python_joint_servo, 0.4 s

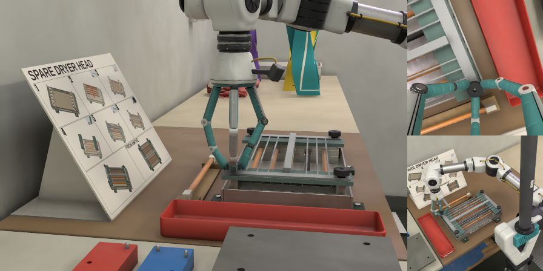R joints 111 -6 -96 63 -75 90 -152, 534 213 66, 0 0 -100, 77 64 0, 20, tips 0 -17 199, 14 8 199, -14 9 199. Torso joints 251. Camera 368 1149 325, 22 -95 -21, -97 -23 0
arm.servo_j([1.939, -0.107, -1.678, 1.091, -1.303, 1.565, -2.655])
arm.gripper.move(0.020)
arm.move_thumb(0.000, -0.017, 0.199)
arm.move_index(0.014, 0.008, 0.199)
arm.move_middle(-0.014, 0.009, 0.199)
torso.move(0.251)

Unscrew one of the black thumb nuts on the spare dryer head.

arm.servo_j([1.942, -0.107, -1.679, 1.092, -1.298, 1.566, -2.613])
arm.gripper.move(0.007)
arm.move_thumb(0.000, -0.016, 0.199)
arm.move_index(0.013, 0.008, 0.199)
arm.move_middle(-0.014, 0.008, 0.200)
